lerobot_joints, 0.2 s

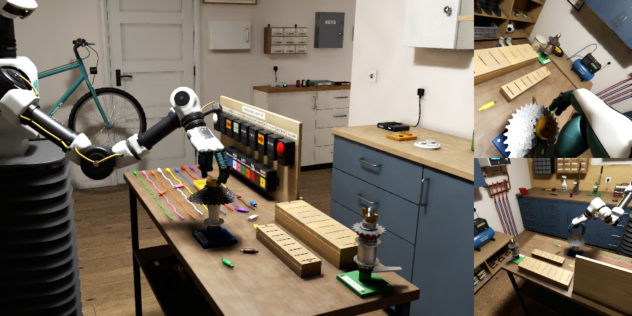R joints 47 13 79 -22 -102 47, 573 -415 187, 1 0 -100, 44 -90 0, 59, tips 14 10 124, 24 84 125, 6 84 126, -10 40 64, -21 39 57. Torso joints 378. Base. Camera 328 -1698 581, 23 94 -25, 97 -24 1
{"j1.pos": 47.0, "j2.pos": 12.7, "j3.pos": 79.1, "j4.pos": -21.9, "j5.pos": -102.2, "j6.pos": 47.2, "grip.pos": 62, "thumb_x.pos": 14.4, "thumb_y.pos": 9.5, "thumb_z.pos": 124.2, "index_x.pos": 24.2, "index_y.pos": 84.0, "index_z.pos": 125.3, "middle_x.pos": 6.1, "middle_y.pos": 83.8, "middle_z.pos": 125.6, "ring_x.pos": -9.8, "ring_y.pos": 40.4, "ring_z.pos": 64.5, "little_x.pos": -21.0, "little_y.pos": 38.5, "little_z.pos": 57.4, "t1.pos": 378.5, "forward.pos": 0.0, "left.pos": 0.0, "turn_left.pos": 0.0}

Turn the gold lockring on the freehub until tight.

{"j1.pos": 49.5, "j2.pos": 11.2, "j3.pos": 82.1, "j4.pos": -24.0, "j5.pos": -107.2, "j6.pos": 44.6, "grip.pos": 63, "thumb_x.pos": 14.4, "thumb_y.pos": 8.9, "thumb_z.pos": 124.2, "index_x.pos": 24.2, "index_y.pos": 84.5, "index_z.pos": 125.3, "middle_x.pos": 6.0, "middle_y.pos": 84.2, "middle_z.pos": 125.6, "ring_x.pos": -9.9, "ring_y.pos": 40.5, "ring_z.pos": 64.9, "little_x.pos": -20.8, "little_y.pos": 38.6, "little_z.pos": 58.4, "t1.pos": 378.5, "forward.pos": 0.1, "left.pos": 0.0, "turn_left.pos": 0.0}
